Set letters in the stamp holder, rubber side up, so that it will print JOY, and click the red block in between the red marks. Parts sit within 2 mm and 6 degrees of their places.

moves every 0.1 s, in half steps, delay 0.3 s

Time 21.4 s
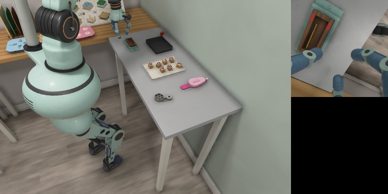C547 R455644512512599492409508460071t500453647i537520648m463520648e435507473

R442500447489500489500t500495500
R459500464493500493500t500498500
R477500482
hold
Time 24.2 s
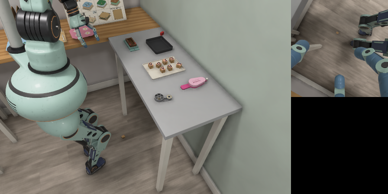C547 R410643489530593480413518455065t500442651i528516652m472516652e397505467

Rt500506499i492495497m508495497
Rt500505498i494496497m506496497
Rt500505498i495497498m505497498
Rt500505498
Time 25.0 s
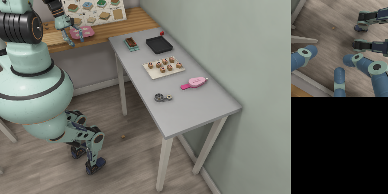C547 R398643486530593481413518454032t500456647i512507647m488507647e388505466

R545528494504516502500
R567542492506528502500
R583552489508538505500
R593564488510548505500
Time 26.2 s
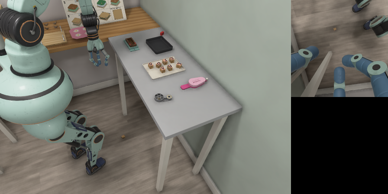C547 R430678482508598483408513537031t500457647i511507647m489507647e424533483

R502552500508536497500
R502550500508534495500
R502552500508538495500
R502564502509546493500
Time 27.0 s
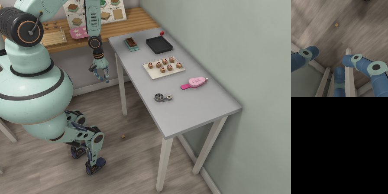C547 R432706482507599492449510585031t500457647i512507647m489507647e434560492

R512620497508578481500
R522620496504576480500
R531618495502572482500
R535614495500566482500
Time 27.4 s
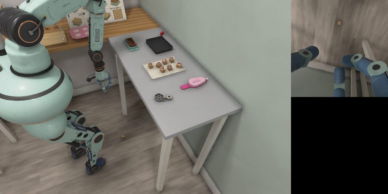C547 R433730482514599493501507600031t500457647i512507647m489507647e434586497

R539612495497560484500
R541608495497552488500
R538596497497542490500
R532580499499530492500
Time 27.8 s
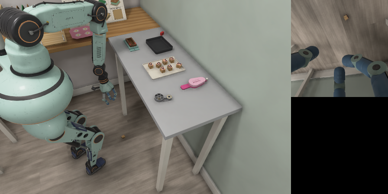C547 R440756480522596483553503585031t500457647i512507647m489507647e432613494

R524558500500520496500
R516538499500512498500
R508518501500506498500
hold
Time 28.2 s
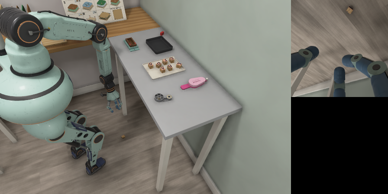C547 R448776479522594474575501566031t500457647i512507647m489507647e430632485

hold
hold
hold
hold
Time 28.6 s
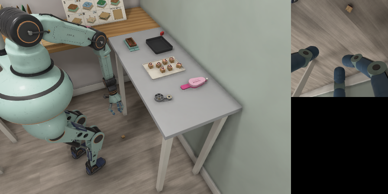C547 R449779479521594473578500562031t500457647i511507647m489507647e429635484

R500504498
R498512496e498512498
R496522496e496522498
R496530496e496530496
R500534500e496536496
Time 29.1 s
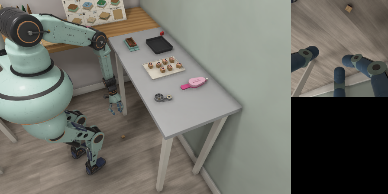C547 R449780479521594473578500563031t500457647i511507647m489507647e429636483

R500544500e495546494
R502548502e493552491
R504546504e493550491
R502542502e495544494
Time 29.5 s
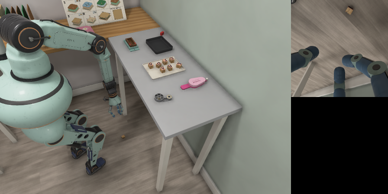C547 R448787478521594473578500563031t500457647i512507647m489507647e428645482

R500540500e496540496
R502540502e496542496
R502536502e498538498
R500536500e498536500
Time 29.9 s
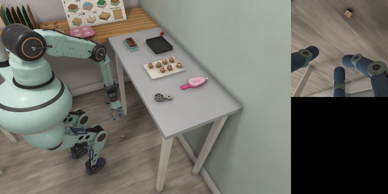C547 R449797478521594473578500563031t500457647i511507647m489507647e427655480

R500536500e500536500
R500536500e500536500
R500538502e500538500
R502542502e500542500
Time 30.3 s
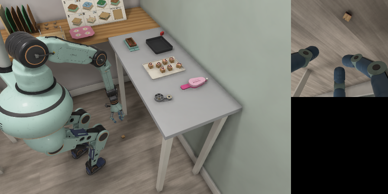C547 R449806479521594473578500563031t500457647i512507647m489507647e427663479

R502540500e502540502
R500538500e504536504
R500540502e504540504
R500540500e503538506
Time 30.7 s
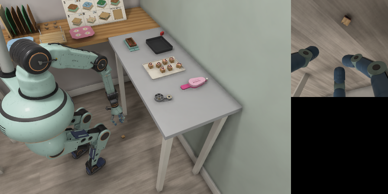C547 R449815479521594473578500563031t500457647i512507647m489507647e427672479

R500540500e505538506
R500540500e505538508
R502538502e507536509
R502536502e509534511
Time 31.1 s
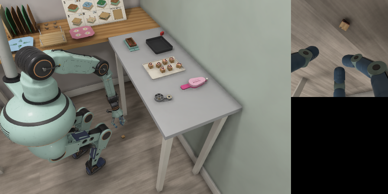C547 R449823479521594474578500563031t500457647i511507647m489507647e428681481

R500538500e509536511
R500538500e507538511
R502536500e507536511
R502536500e507534511
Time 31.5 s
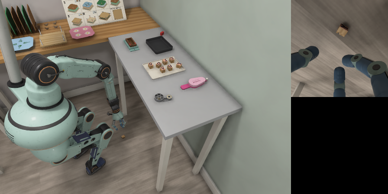C547 R449832479521594474578500563031t500457647i512507647m489507647e430689483

R500534500e509532513
R498526500e509524515
R500516500e505516508
hold
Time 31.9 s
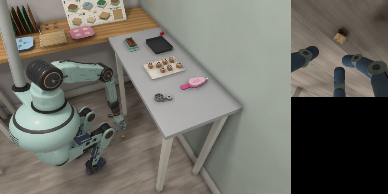C547 R449840479521594474578500563031t500457647i512507647m489507647e432696485

hold
R504518500500498500500
R508536503500496500500
R510544503500496500500
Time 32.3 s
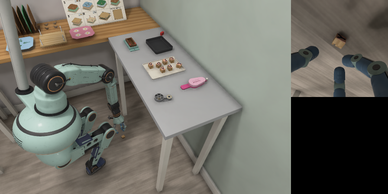C547 R449843479521594474578500563031t500457647i512507647m489507647e432698486

R512548501500496498500
R512548497
R510546495500498500500
R509540493
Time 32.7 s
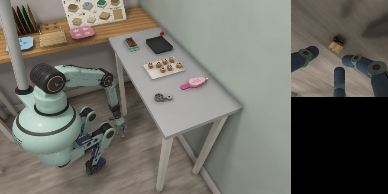C547 R451850480522594474576500564031t500457647i511507647m489507647e429708480

R507532493
R504518494
hold
hold
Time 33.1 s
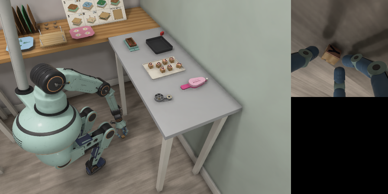C547 R453860478522594473576501565031t500457647i512507647m489507647e424719471

R500502502
hold
hold
hold
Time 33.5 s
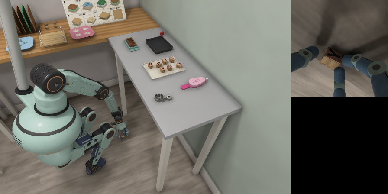C547 R454861478522594474576500565031t500457647i511507647m489507647e423720470

hold
hold
R502500500
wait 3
Rt500508501i494497498m506497498
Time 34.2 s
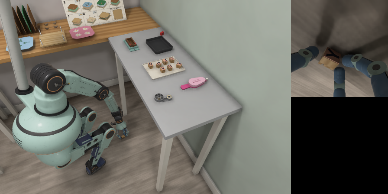C547 R454861478522594474576500565031t500457647i511507647m489507647e423721470

hold
Rt500508501i494497498m506497498
Rt500509499i496497498m504497498
Rt500510499
Rt500511498i496498498
Rt500512497i494495496m505496497
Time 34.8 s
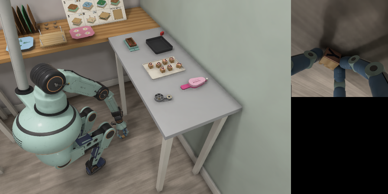C547 R454861478522594474576500565019t500464648i507504646m493504646e423721470

Rt500513496m506495496
R500502500t500514496i494493496m506493496
Ri495492496
Ri495491495m505492495
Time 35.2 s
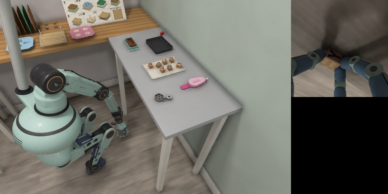C547 R454861478522594474576500565017t500468648i506505646m493505646e423721470

Ri496493496
R500498500
R500482500
R498462500
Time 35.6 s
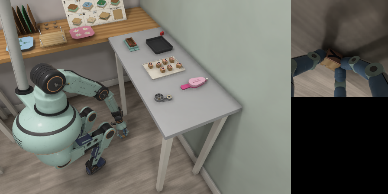C547 R454861478522594474576500565016t500468648i506505646m494505645e423721470

R492444503
R486436505
R482440504
R482450504
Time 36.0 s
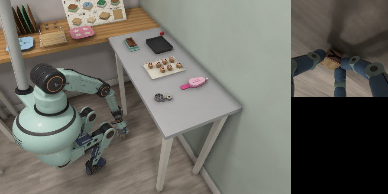C547 R453856478523594474576500565016t500468648i507505645m494505645e429710478

R490472503
R496490500
hold
R500500500
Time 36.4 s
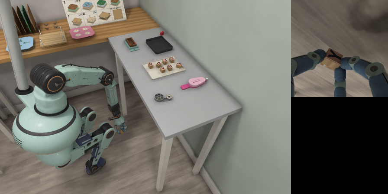C547 R450844479523594475575499566016t500468648i507505645m494505645e432699486

hold
R500496500
R500488500e498488500
R500478500e496480496
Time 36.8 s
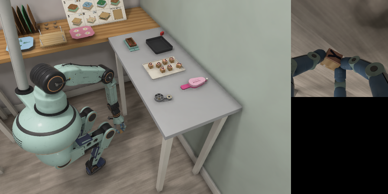C547 R449843479522594474576500565016t500468648i507505645m494505645e432698486

R500468500e495470494
R500460500e495462494
R500452500e496454496
R502446500e496448496
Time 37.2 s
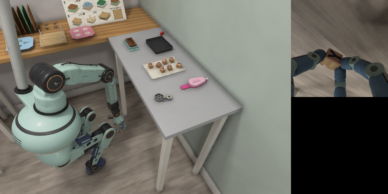C547 R449839479523594474576500565016t500468648i507505645m494505645e432694486

R502448500e495450494
R500454500e493456491
R500460500e491462491
R500460500e493462491
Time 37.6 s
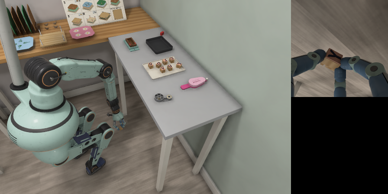C547 R450828479523594474576500565016t500468648i507505645m494505645e431682484

R500458502e495458494
R500460502e495462494
R500464500e493464493
R500462500e496464496
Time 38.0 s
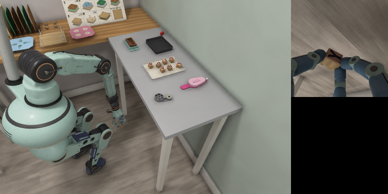C547 R450819479523594474576500565016t500468648i507505645m494505645e429673483

R500462500e498462498
R500464500e498464498
R500464500e498464498
R500464500e498464498
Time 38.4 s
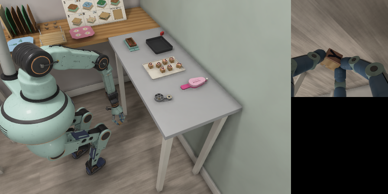C547 R450810480523594474576500565016t500468648i507505645m494505645e428665482

R500462500e500462500
R500464500e500464500
R500462500e500462502
R500458502e502458504
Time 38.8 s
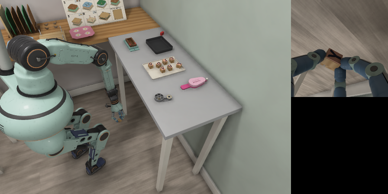C547 R450802480523594474576500565016t500468648i507505645m494505645e428657481

R502456502e503456506
R502462500e504460504
R500464500e504462504
R500464500e502464504
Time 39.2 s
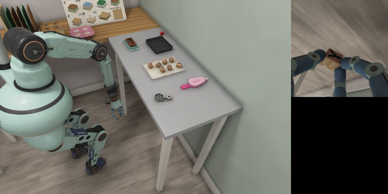C547 R450793480523594474576500565016t500468648i507505645m494505645e428648482

R500462502e502460504
R500464500e502462504
R498472498e500470502
R498482496e500480500
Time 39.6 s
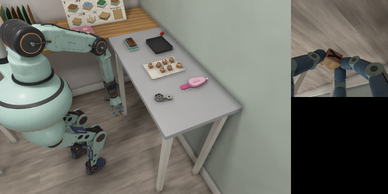C547 R450785480523594474576500565016t500468648i507505645m494505645e429639483

R496492498e500490500
R496498496
hold
hold
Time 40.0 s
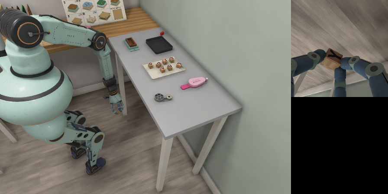C547 R450780479522594474576500565016t500468648i507505645m494505645e429635483

hold
hold
R492476501
R482452504
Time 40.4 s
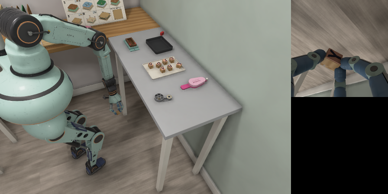C547 R449779479522594474576500565016t500468648i507505645m494505645e429635483

R473430506
R465416505
R461404507
R459398507
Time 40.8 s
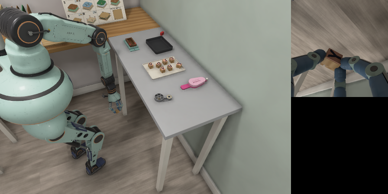C547 R447772480523594474576500565016t500468648i507505645m494505645e430625489

R461396505
R465394505
R474394504
R480392502
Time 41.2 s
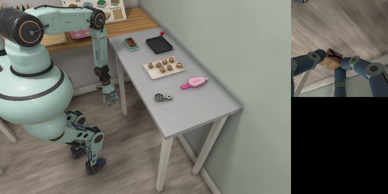C547 R438751481523594475575499566016t500468648i507505645m494505645e428603499

R486390503
R492390501
R496392500
R498390500
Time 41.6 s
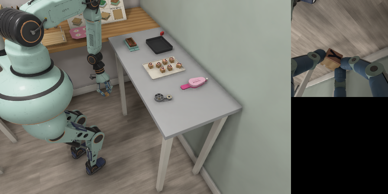C547 R433727482523594475575499566016t500468648i507505645m494505645e425579502

R500390500
R500388500
R500390500
R500390500
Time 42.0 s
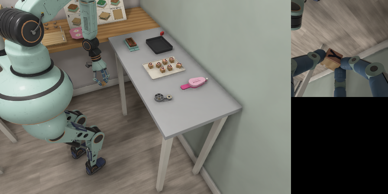C547 R432703482523594475575499566016t500468648i507505645m494505645e422554497

R502390502
R504388504
R507392509
R513394515
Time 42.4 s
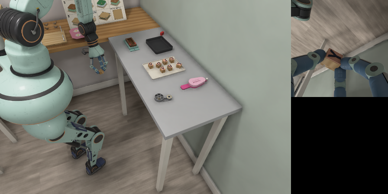C547 R432678482523594475575499566016t500468648i507505645m494505645e416531486

R514404521
R516418523
R514440519
R513460515
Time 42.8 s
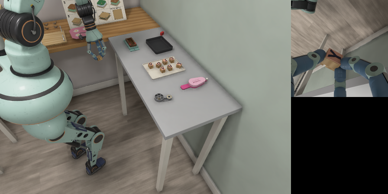C547 R434655484523594475576499566016t500468648i507505645m494505645e410513470

R507480509
hold
hold
hold
